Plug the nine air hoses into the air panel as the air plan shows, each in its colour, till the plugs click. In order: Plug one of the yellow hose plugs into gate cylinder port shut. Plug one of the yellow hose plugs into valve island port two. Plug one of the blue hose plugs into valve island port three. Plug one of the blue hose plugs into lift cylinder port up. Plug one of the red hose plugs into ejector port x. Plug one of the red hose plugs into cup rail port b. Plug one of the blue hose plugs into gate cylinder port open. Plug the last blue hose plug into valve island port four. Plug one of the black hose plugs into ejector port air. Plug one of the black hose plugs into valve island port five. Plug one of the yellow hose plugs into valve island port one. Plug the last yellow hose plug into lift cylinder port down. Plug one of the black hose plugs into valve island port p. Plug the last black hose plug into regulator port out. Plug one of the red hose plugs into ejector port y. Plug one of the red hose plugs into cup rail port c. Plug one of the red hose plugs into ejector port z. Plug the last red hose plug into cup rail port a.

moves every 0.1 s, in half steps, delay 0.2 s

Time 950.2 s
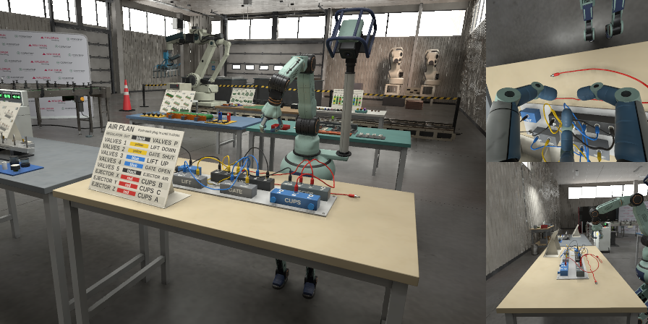C515 R531574667477591534551541424034t500475632i522513633m478513632e584490719

R464556533511430513500
R464566526508430513500
R468576517505430514500
R469588509502430514500
R469600505502444511500
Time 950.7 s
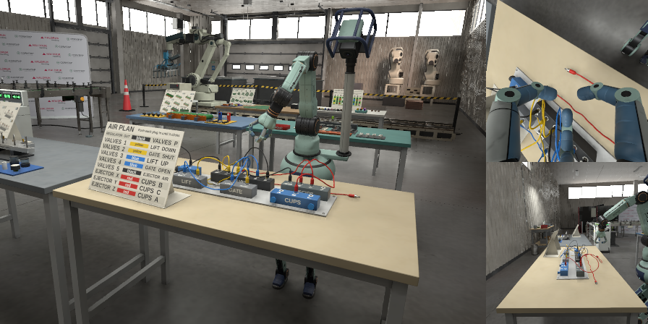C515 R520590676450585516581553474034t500475632i522513633m478513632e587487727

R469606502500462507500
R471602499498478503500
R477586498
R481562499
R486542499
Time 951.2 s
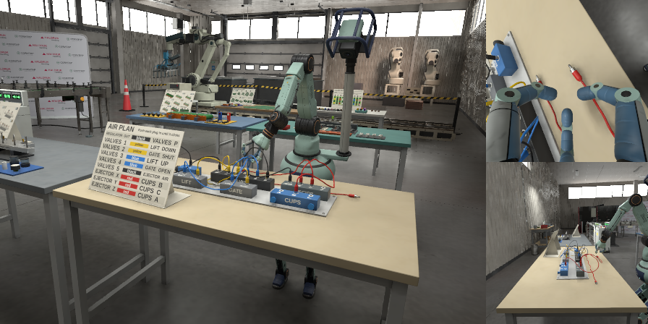C515 R512616676443582500582557501034t500475632i522513633m479513632e578493715

R493522500
hold
hold
hold
R496500509500514500500
